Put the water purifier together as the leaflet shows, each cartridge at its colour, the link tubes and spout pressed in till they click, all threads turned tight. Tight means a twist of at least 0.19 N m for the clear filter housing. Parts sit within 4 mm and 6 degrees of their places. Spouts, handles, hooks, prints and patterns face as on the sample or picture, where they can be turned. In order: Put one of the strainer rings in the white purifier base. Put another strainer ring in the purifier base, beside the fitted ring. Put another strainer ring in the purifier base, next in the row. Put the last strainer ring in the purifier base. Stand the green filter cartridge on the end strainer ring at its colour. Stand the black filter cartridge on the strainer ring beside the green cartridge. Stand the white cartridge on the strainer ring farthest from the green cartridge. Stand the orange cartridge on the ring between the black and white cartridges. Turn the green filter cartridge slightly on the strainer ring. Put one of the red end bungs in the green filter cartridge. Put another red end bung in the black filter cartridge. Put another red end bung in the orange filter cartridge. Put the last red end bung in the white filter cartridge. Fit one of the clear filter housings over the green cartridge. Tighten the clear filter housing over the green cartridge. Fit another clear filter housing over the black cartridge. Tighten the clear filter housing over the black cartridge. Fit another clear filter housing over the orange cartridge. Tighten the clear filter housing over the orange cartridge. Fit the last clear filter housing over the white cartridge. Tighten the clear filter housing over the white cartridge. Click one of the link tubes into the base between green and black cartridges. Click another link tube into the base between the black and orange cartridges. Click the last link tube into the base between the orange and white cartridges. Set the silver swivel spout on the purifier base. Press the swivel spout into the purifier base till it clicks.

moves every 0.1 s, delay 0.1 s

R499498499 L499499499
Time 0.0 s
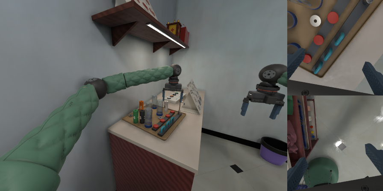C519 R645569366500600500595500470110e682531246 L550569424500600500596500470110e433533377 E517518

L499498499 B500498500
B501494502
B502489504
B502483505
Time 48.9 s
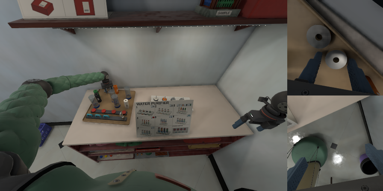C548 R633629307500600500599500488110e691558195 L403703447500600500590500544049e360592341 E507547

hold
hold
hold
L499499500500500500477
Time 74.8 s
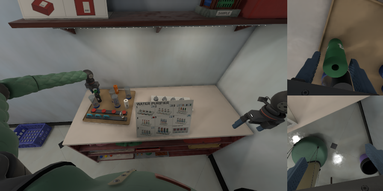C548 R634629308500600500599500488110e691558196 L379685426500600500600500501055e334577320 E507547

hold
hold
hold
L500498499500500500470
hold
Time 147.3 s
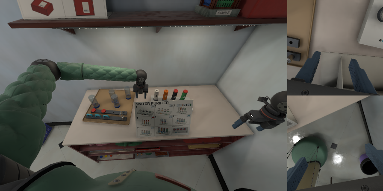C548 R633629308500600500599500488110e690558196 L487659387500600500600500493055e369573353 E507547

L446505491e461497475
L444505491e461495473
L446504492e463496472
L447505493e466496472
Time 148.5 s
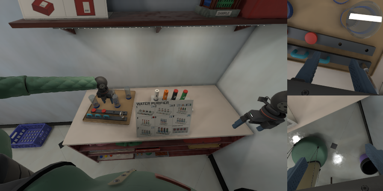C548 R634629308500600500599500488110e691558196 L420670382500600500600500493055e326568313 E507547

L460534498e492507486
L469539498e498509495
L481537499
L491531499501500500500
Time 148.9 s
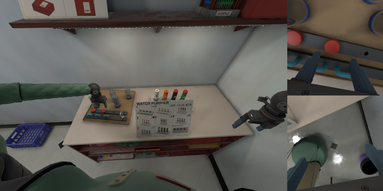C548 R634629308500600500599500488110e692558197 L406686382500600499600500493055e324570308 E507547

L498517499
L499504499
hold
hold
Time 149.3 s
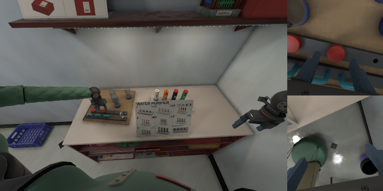C548 R634629308500600500599500488110e691558196 L405691382500600500600500493055e324572308 E507547

hold
hold
hold
L500499500
hold
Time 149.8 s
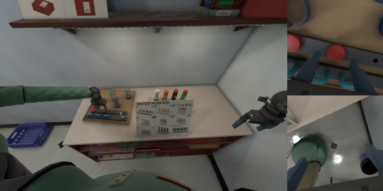C548 R634629308500600500599500488110e691558197 L405691382500600500600500493055e324572309 E507547

L500499499
hold
hold
L500508499
L500517499
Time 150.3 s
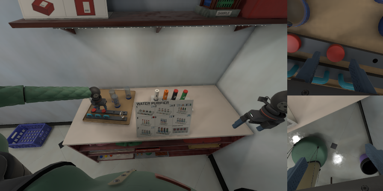C548 R634629308500600500599500488110e691558197 L406692382500600500600500493055e325573309 E507547

L500518499
L500513500
L500507499
hold
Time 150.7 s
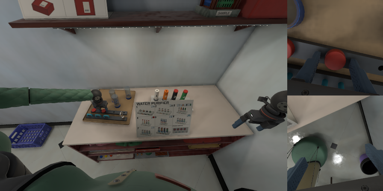C548 R634629308500600500599500488110e691558196 L406699382500600500600500493055e326576311 E507547

hold
hold
L500499499500500500470
hold
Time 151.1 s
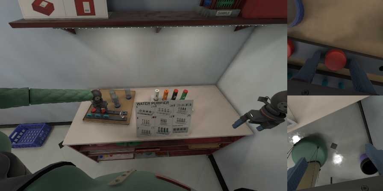C548 R634629308500600500599500488110e691558197 L406699382500600500600500493055e326576311 E507547

hold
hold
hold
hold
L499490499
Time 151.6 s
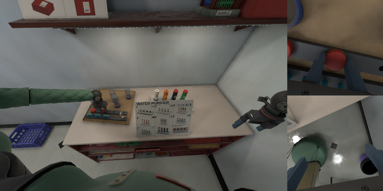C548 R634629308500600500599500488110e691558196 L406699382500600500600500493036e326576311 E507547

L500479499
L503466500e497487499
L507457499e497485499
L516452500e500487503
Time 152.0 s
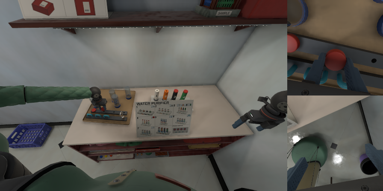C548 R634629308500600500599500488110e691558196 L407686382500600500600500493036e324571308 E507547

L526455500e505491510
L535461501e511493519
L543467502
L547476502
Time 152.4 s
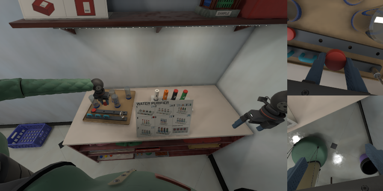C548 R634629308500600500599500488110e691558197 L422669383500600500600500493036e327567314 E507547

L550481502
L551486502e530504537
L551489502e533504538
L552491502e535503538
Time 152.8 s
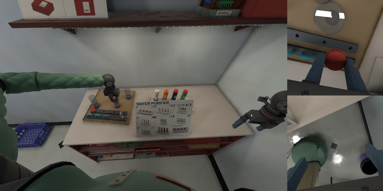C548 R634629308500600500599500488110e691558196 L444663384500600500600500493036e338568328 E507547

L552492503
L551492506
L551492508
L551492509e544505534
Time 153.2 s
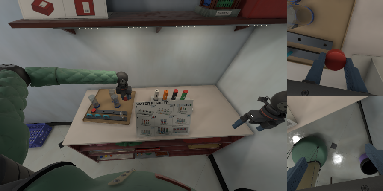C548 R633629308500600500599500488110e691558196 L467660387500600500600500493036e353571343 E507547

L551492509e546502533
L551491511e547502531
L550491512e547503528
L551491513
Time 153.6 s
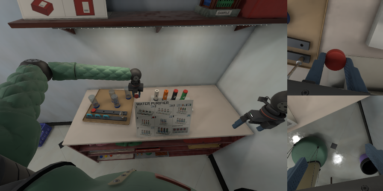C548 R633629308500600500599500488110e691558196 L489657392500600500600500493036e372571355 E507547

L550491514
L549491515
L549492515e554501521
L550492516
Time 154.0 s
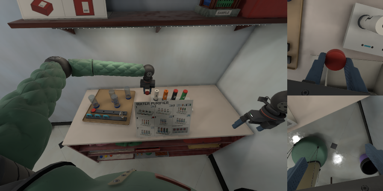C548 R633629307500600500599500488110e690558196 L512654398500600500600500493036e392572364 E507547

L549491516
L548491517
L548492518e557501512
L547496518e559501510
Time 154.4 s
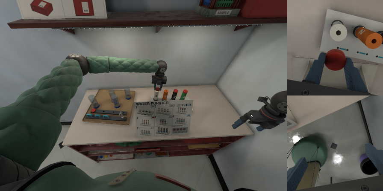C548 R632629307500600500599500488110e690558196 L533651406500600499600500493036e413572370 E507547

L547500517e559505507
L535510513
L520517508
L507512503
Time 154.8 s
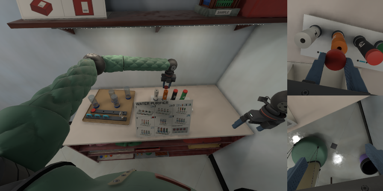C548 R632629307500600500599500488110e689558196 L548655412500600500600500493036e430574372 E507547

L500503500
hold
hold
hold
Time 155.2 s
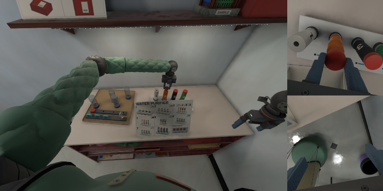C548 R632628307500600500599500488110e690558196 L549656412500600500600500493036e431575371 E507547

hold
L499506499
L499512499
L499514499
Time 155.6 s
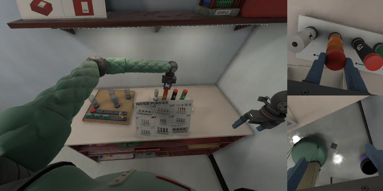C548 R632629307500600500599500488110e690558196 L549659412500600500600500493036e431577371 E507547

L499511499
L498509498
L498509498
L499507499
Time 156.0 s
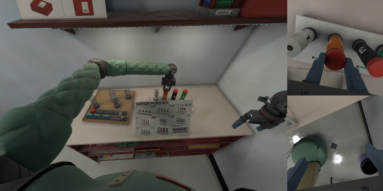C548 R632628307500600500599500488110e690558196 L549663413500600500600500493036e432580371 E507547

L499504499
hold
hold
L499501499500500500519
L499500499
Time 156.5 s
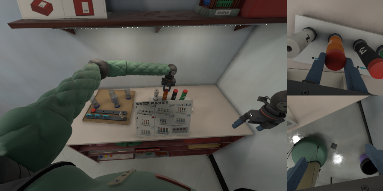C548 R632629308500600500599500488110e690558196 L549663413500600500600500493036e432580371 E507547

L499499499
hold
hold
hold
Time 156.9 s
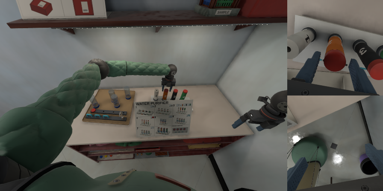C548 R632628307500600500599500488110e690558196 L549663412500600500600500493055e432580370 E507547

hold
hold
hold
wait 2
L498498498
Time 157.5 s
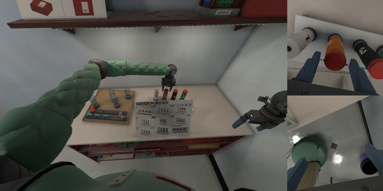C548 R632628307500600500599500488110e690558196 L549663412500600500600500493055e432580371 E507547

hold
L498498499
hold
hold
L495485498e504492502
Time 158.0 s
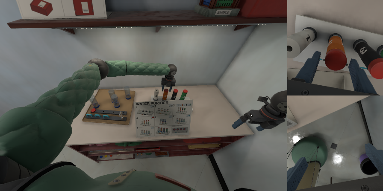C548 R632628307500600500599500488110e690558196 L549663412500600500600500493055e432580371 E507547

L488473497501500500500
L472471494502499500500
L456480489502499500500
L448489488503499499500e455494495
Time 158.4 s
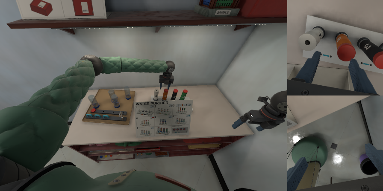C548 R632629307500600500599500488110e689558196 L538653410500600503600501494055e418573371 E507547

L446497488e456495493
L446502488501499500500e456500490
L447504488502499500500e457501488
L446505488e456500486
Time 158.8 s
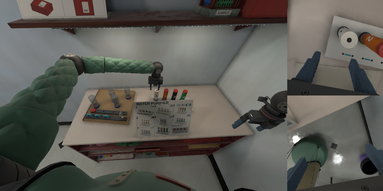C548 R633629307500600500599500488110e690558196 L515654405500600506600500495055e396571366 E507547

L448504487502500500500e459500485
L447504487e457501482
L446504488502499500500e458501480
L447504488e460500479
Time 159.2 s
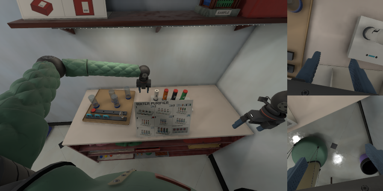C548 R633629307500600500599500488110e690558196 L493656400501600509600500495055e375570357 E507547

L447505488501499500500e460499477
L447505488502499500500e460497475
L447505488
L447504488502499500500
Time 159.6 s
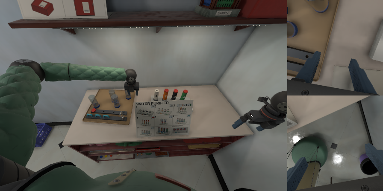C548 R633629308500600500599500488110e691558196 L471659395501599512600500497055e356569345 E507547

L446504487
L446504487502500500500e465497468
L446504488502500500500e466493467
L447504488502499500500
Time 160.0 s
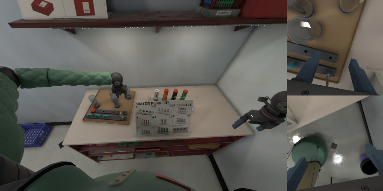C548 R633629308500600500599500488110e691558196 L448661390501599515600500497055e339567330 E507547

L446504488502499500500
L448505488502499501500
L447506488502499500500
L447508488502499500500e474493462
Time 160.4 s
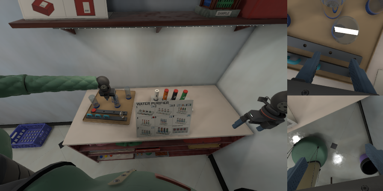C548 R634629308500600500599500488110e691558196 L425664386500598518600500499055e325566312 E507547

L447509489502499500500
L449510491502499500500
L447515491503499500500
L450519493503499500500
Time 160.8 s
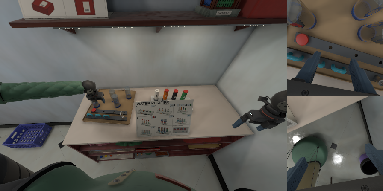C548 R634628308500600500599500488110e691558197 L403668382500598521600500500055e315563294 E507547

L452524494503499500500
L458531498e496501489
L465537501502500501500
L479535505502499500500
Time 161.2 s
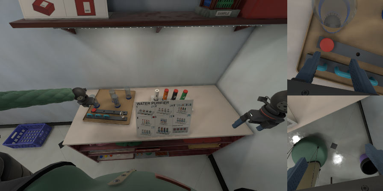C548 R634629309500600500599500488110e692558197 L385682382500597524600500501055e313564287 E507547

L489531505502499500500
L497515503
L499504500
L501498499
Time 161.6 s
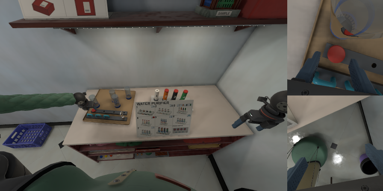C548 R634629308500600500599500488110e692558197 L382691383500597526600500501055e314567289 E507547

hold
hold
hold
L501499500
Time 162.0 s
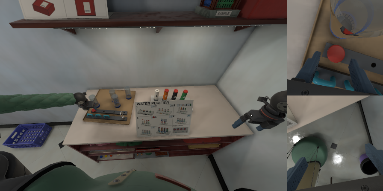C548 R634629308500600500599500488110e692558197 L382691383500597526600500502055e314567289 E507547

hold
hold
L500498499
hold
hold
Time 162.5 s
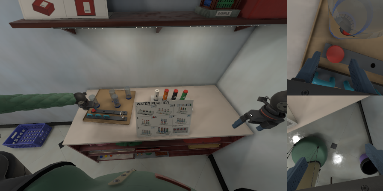C548 R634629308500600500599500488110e692558197 L382691383500597526600500502055e314567289 E507547

L501508502
L501516504
L500517504
L499512503
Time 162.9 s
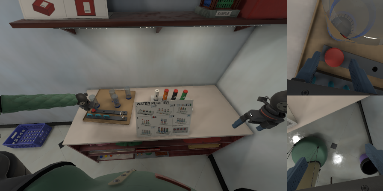C548 R634629308500600500599500488110e692558197 L382696385500597526600500502055e315569293 E507547

L500506501
hold
hold
hold
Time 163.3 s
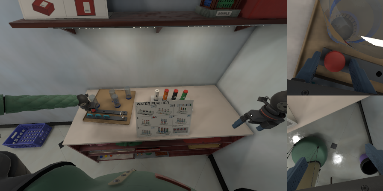C548 R634629308500600500599500488110e692558197 L382698385500597526600500501055e316570293 E507547

hold
hold
L500499500500500500470
hold
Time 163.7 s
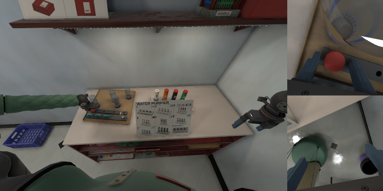C548 R634629308500600500599500488110e692558197 L382698385500597526600500501053e316570294 E507547

hold
hold
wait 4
L499499498
hold
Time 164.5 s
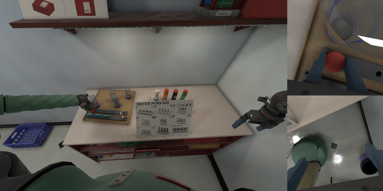C548 R634629308500600500599500488110e692558197 L382698385500597526600500501035e316570293 E507547

hold
hold
L500490499
L501479499e498492498
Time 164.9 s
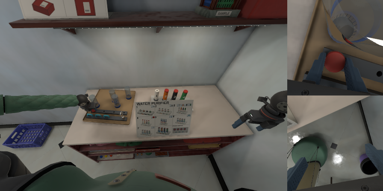C548 R634629308500600500599500488110e692558197 L382697385500597526600500501035e316570293 E507547

L504465499e496487495
L509455499500501500500
L518451500
L528455500
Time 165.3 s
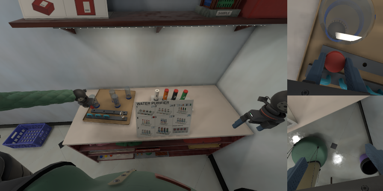C548 R634628308500600500599500488110e692558197 L386679385500596526600500501035e313564289 E507547

L538460502500501500500
L544468502
L550474502500501500500e515501532
L553480501500501500500e518501537
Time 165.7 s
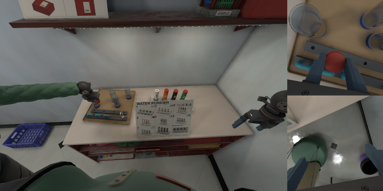C548 R634629308500600500599500488110e692558197 L405665386500597526600500500035e316563296 E507547

L553485502500501500500e521503540
L553488502500501500500e525507542
L555489503e527506544
L556490504500501499500e531507545
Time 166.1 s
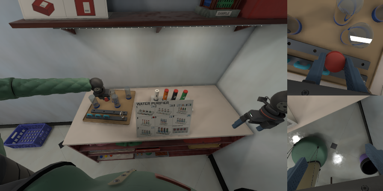C548 R634629308500600500599500488110e691558197 L428660387500597526600500498035e325565313 E507547

L553490505e531506542
L554489507500501500500e535505544
L554489509500501500500e540505545
L552490510e539504541
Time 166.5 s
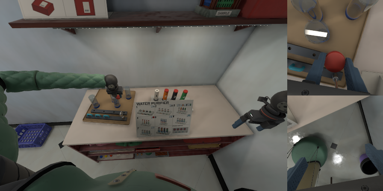C548 R633629308500600500599500488110e691558196 L452656391500597526600500497035e339567330 E507547

L552490511e540504539
L551490511500501500500e543503538
L552490512e546503537
L551489514501501500500e547504534
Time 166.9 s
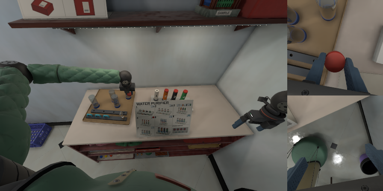C548 R633629308500600500599500488110e691558196 L474652396501597525600500496035e357568346 E507547

L551489515501501499500e546503531
L552490515e549503530
L550490516500501500500e551501528
L549489517e550501525
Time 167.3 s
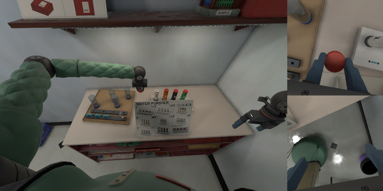C548 R633629308500600500599500488110e690558196 L497649403501597526600500495035e376568358 E507547

L549490518e552501523
L550493518501501499500e554503521
L550500518e554507518
L546510516500501500500e552513514
